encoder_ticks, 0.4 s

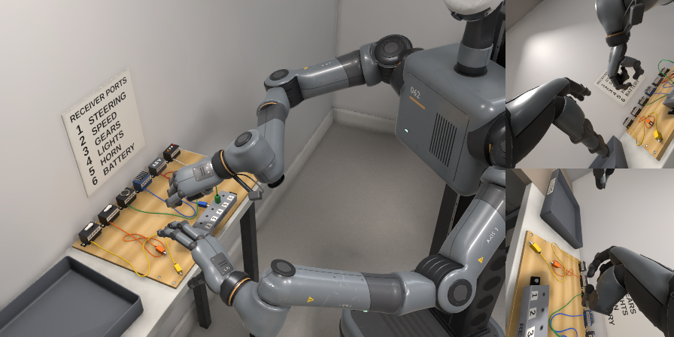R joints 63 40 -63 96 15 -89 51, 693 -128 121, 26 -50 -83, 97 10 24, 4, tips 17 32 108, 25 62 109, 6 44 75, -13 40 67. L joints 43 24 -6 72 108 -53 -83, 741 67 151, 54 -68 -50, -3 58 -82, 96, tips 17 13 122, 29 -106 123, 6 -107 125, -18 -107 121. Torso joints 572. Camera 842 789 929, -26 -74 -62, -93 37 -5
2765,2505,1327,3137,2215,1040,2633,4,17,32,108,25,62,109,6,44,75,-13,40,67,2535,2322,1983,2870,3277,1443,1104,96,17,13,122,29,-106,123,6,-107,125,-18,-107,121,572

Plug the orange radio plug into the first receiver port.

2781,2438,1392,2917,2372,1222,2593,5,18,31,108,25,61,109,6,44,75,-13,40,67,2535,2322,1983,2869,3277,1442,1103,96,17,13,122,29,-106,123,6,-107,125,-18,-107,121,573
